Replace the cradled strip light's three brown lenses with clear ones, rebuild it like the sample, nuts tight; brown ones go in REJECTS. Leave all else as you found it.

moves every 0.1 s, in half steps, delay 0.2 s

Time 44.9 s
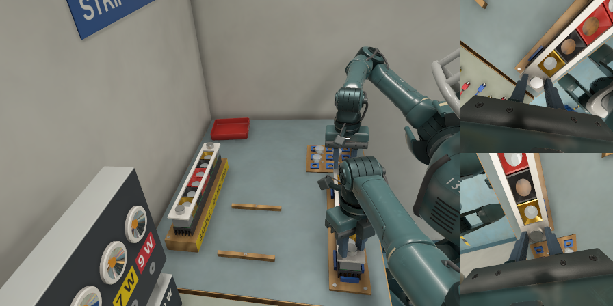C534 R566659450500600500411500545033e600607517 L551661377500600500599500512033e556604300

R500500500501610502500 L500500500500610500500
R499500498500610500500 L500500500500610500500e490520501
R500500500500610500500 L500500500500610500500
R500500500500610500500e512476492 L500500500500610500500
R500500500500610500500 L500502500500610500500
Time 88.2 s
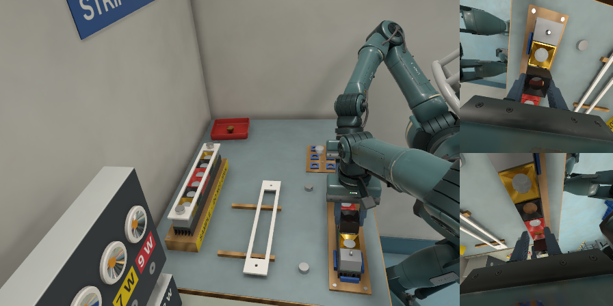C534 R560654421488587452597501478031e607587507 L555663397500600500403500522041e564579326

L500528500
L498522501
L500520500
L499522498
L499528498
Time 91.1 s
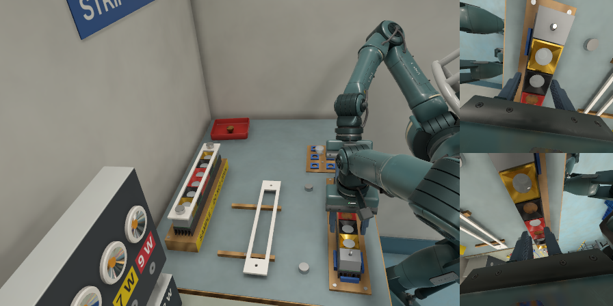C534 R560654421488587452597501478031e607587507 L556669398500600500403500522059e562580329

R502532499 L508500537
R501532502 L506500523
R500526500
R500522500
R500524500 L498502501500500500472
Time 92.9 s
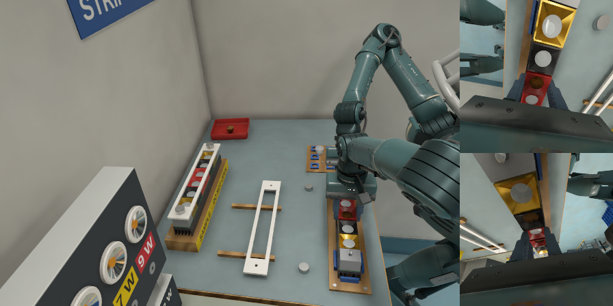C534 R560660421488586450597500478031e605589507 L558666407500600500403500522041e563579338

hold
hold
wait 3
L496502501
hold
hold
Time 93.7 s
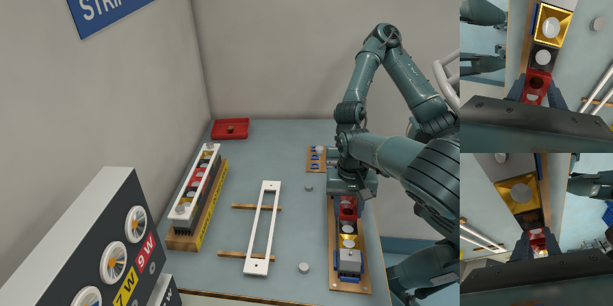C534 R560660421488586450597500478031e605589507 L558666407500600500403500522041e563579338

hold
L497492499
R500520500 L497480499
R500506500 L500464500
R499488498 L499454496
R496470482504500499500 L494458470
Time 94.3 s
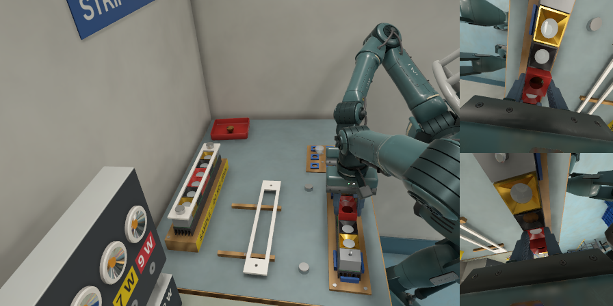C534 R560660421489586450597500478031e605589507 L558662407500600500403500522041e564578336

R490460465506502500516 L488470441
R485478444510500499500 L483488419
R484500434512500498500 L479498414
R488510445508500497500 L479504414
R492506465504500499500 L482504417
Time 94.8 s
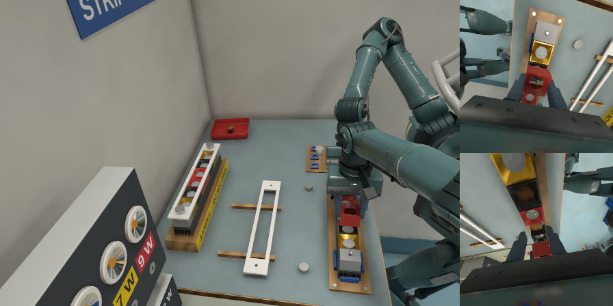C534 R557655410490590457597500477047e599580494 L554655392500600501403499522041e567579319

R497502484 L488502439
L491502461
L496502482
hold
L500500500
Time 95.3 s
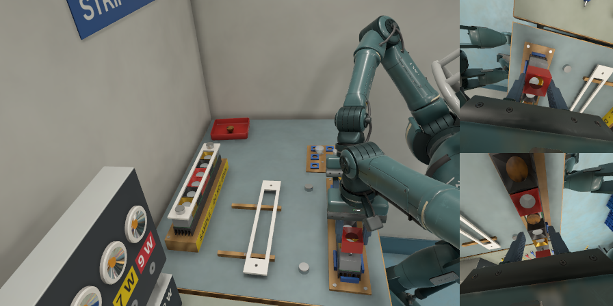C534 R556656405491590458597500477047e596578488 L551655378500600500402500522041e570583305

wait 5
L502500499
hold
hold
hold
R500514500
R500530500
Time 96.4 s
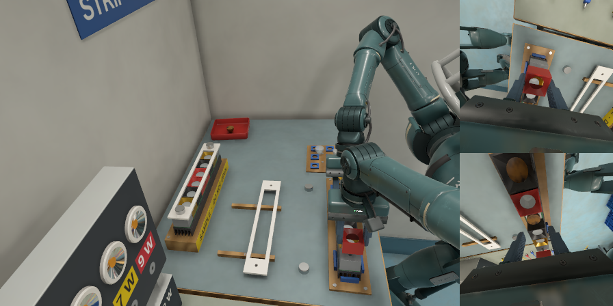C534 R556656405491590458597500477047e596578489 L551655377499600500403499522041e570583305

R500542500
R500546500
R500538500
R500524500502500499500
R498512501
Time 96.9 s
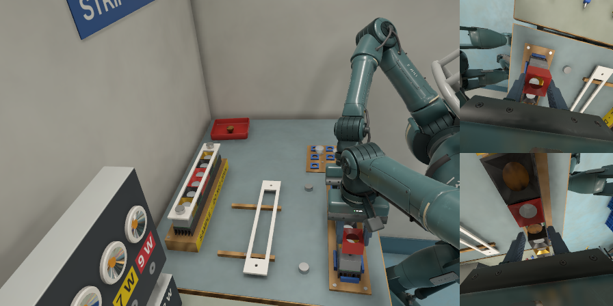C534 R556665405491590458597500477047e592579486 L551655377499600500402499522041e570583305

hold
R500500500
R500498500500500500477
hold
R500500500
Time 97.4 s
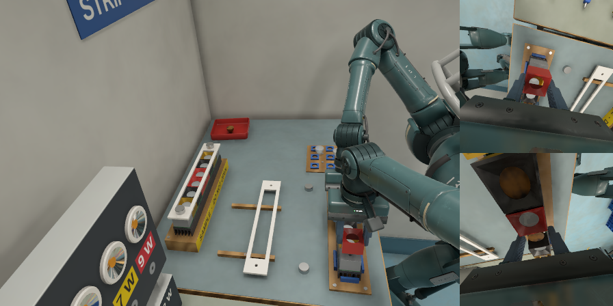C534 R556667405491591459597500477047e591579485 L551655378499600500403499522041e570583305

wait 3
R500500500500500500494
hold
hold
R500490500
R500478500
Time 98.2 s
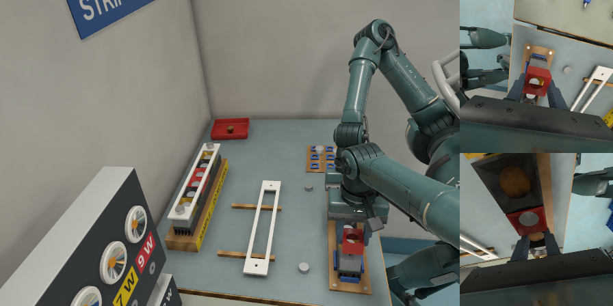C534 R556667405491591459597500477029e591579485 L551655378500600500403499522041e570583305

R498458501501502502500
R496444506501498504500
R486442532506480513500
R473450562514460523500
R462472587521444531500
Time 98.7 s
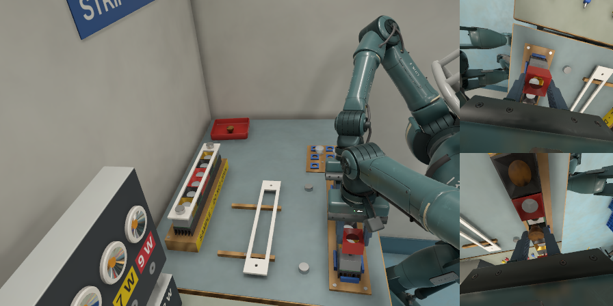C534 R555655408489591461598505483029e597579490 L551655377499600500402499522041e570583305

R456492600527432535500
R453502605529422535500
R453506605531418534500
R453510605532416531500
R454510607534416531500
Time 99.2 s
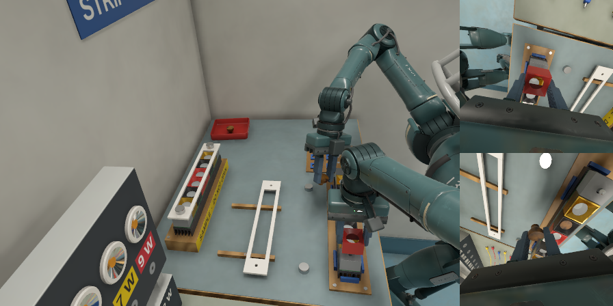C534 R544652434482594472582530548029e601590506 L551655378499600500403499522041e570583305

R454512607535416528500
R456514606536418526500e514536529
R455514604539420521500
R455512604541422520500
R453514605539424516500
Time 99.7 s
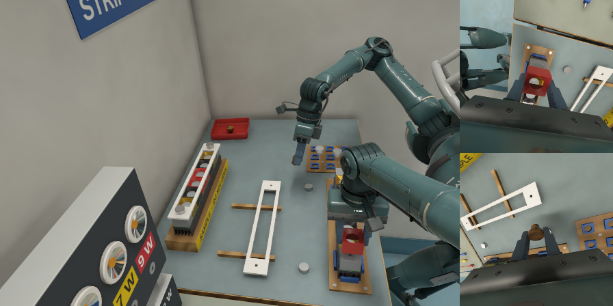C534 R532655462474596486516518597029e604602516 L551655378499600500402499522041e570583305

R456514606541426514500
R455512604542426511500e506518511
R455510604543426509500e504512507
R455512604544426506500
R455512604546422505500
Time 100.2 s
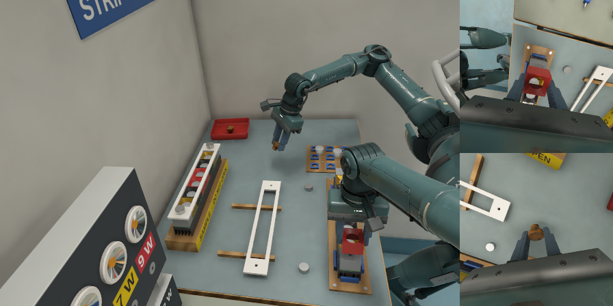C534 R521658488467594500456484588029e606608520 L551655378499600500403499522041e570583305

R455510604549418502500
R455510604551416500500e492528507
R455512602552414497500
R455512602553414495500
R455510602554416492500
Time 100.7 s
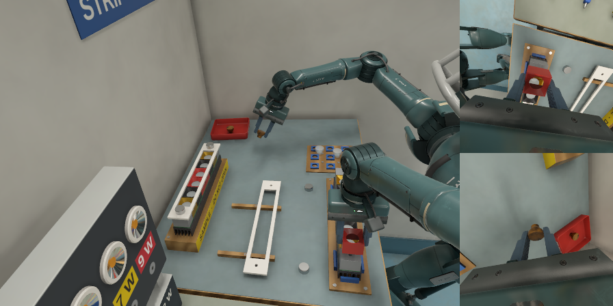C534 R507661519458590515411456513029e604615522 L551655378499600500402499522041e570583305

R455510602556420491500
R455510602556426489500
R454508600556434489500
R458506588549446490500
R466506573541458490500
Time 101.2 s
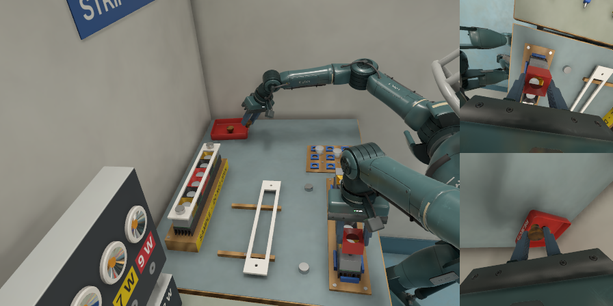C534 R495664547451583528427479435029e596620520 L551655378499600500403499522041e570583305

R475504551530472494500
R483502531518482498500
R490500514508492499500
hold
hold
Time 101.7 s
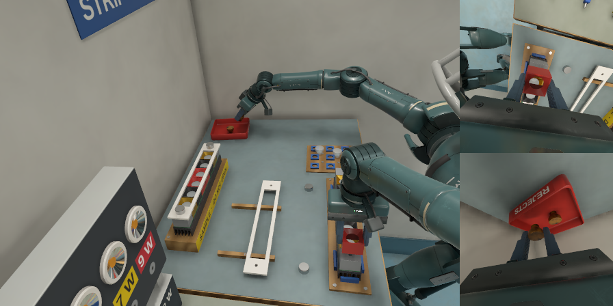C534 R490665560448578535445500417029e589623516 L551655378499600500403499522041e570583305

hold
hold
R487510500502498506500
R478524499506496511500
R483540499505496509500
R494548500
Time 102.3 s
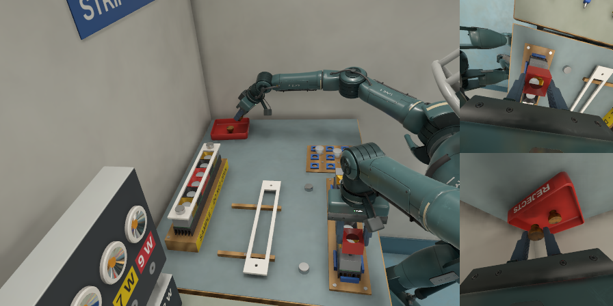C534 R488666560445576536445500416029e589625516 L551655377499600500403499522041e570583305

R498540501501500502500
R500526500500500500510
R502512499
hold
L500500500
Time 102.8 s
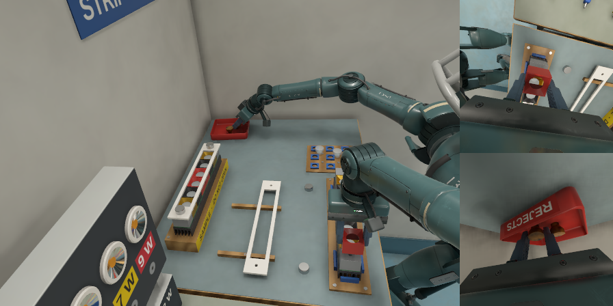C534 R486676560443573536446500416038e589628517 L551655377499600500403499522041e570583305

hold
hold
R500480500
R502458499498502501500e506478498
R518444485485516505500e523464507
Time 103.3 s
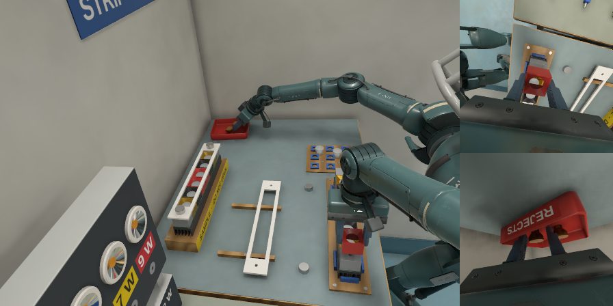C534 R486674560443573536446500416039e589628517 L551655378500600500402500522041e570583305

R538444468469532508506
R555464458453550512500
R563488449443566513500
R569500447442578516500
R569502447441586518500
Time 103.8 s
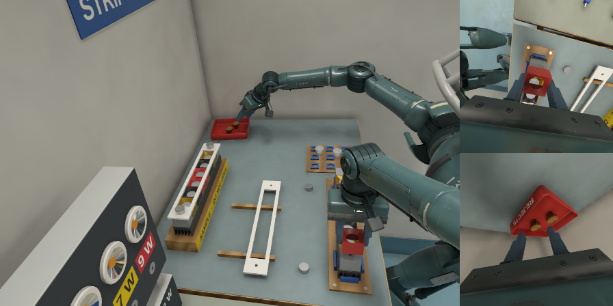C534 R497664551448580531422471444045e599620521 L551655378500600500403500522041e570583305

R570502446443594517500
R569502447444598515500e542498513
R569500447446600514500e539496510
R570502446449602513500e537504510
R570502446453600510500e535508509
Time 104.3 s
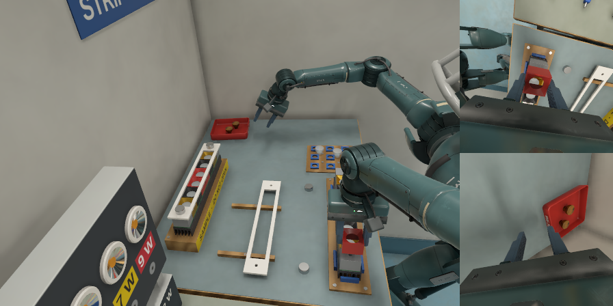C534 R516664537460588526421453539045e613619526 L551655378500600500402500522041e570583305

R570500446455598509500e535510509
R570502444458596508500e532512508
R570502444462596507500e530512507
R570502444463594504500e532512506
R570500444465594503500
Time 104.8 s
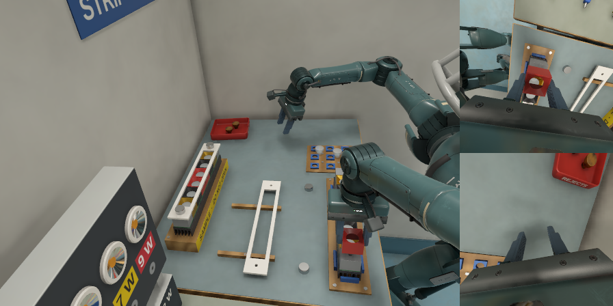C534 R535665522473594519492478597045e622622528 L551655378500600500402500522041e570583305

R570500446468594500500
R569500447472596497500
R570500444473598496500
R570500444477600495500
R570500444478602493500
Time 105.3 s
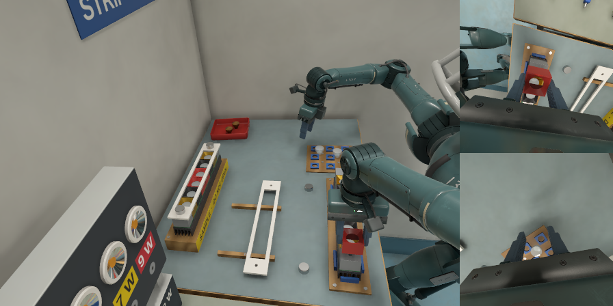C534 R553664508485598509571504570045e629627529 L551655378500600500402500522041e570583305

R568500445480600492500
R562500452486590490500
R552500459490576491500
R536500471493554492500
R523500481494534496500
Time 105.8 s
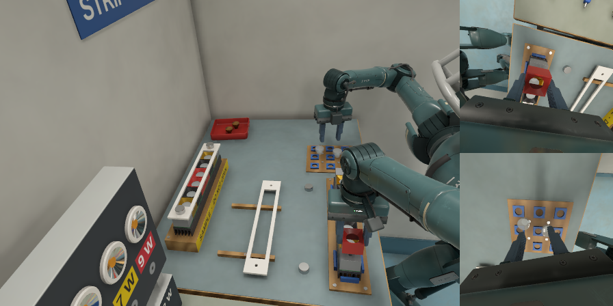C534 R569664495496600503600504499045e633630530 L551655378500600500402500522041e570583305

R512500492497518497500
hold
hold
hold
hold
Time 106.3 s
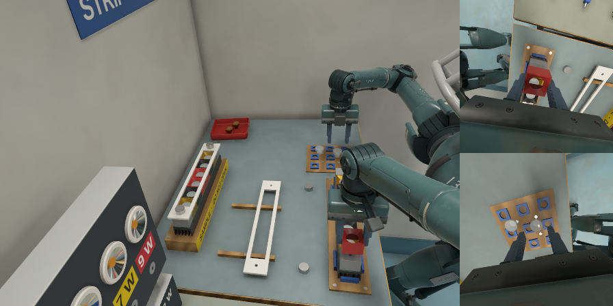C534 R573664492500600500597500476045e634631530 L551655378499600500403499522041e570583305

R500516500
R500532500
R500546500500498500500
R500550500
R500542500
R500526500
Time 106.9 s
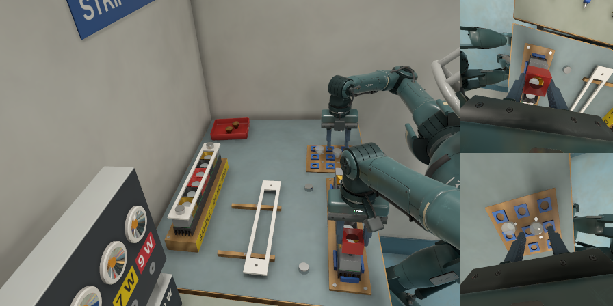C534 R573672492500600500597500477045e636634530 L551655378499600500403499522041e570583305

R502512499
hold
hold
hold
R498500501501500502479
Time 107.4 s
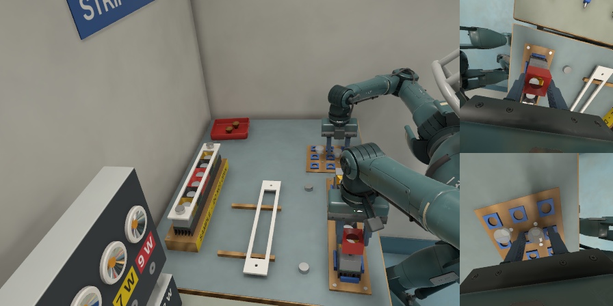C534 R573677492500600500597500477045e637635530 L551655378499600500402499522041e570583305

hold
R500500500
hold
hold
hold
R500500500500500500494
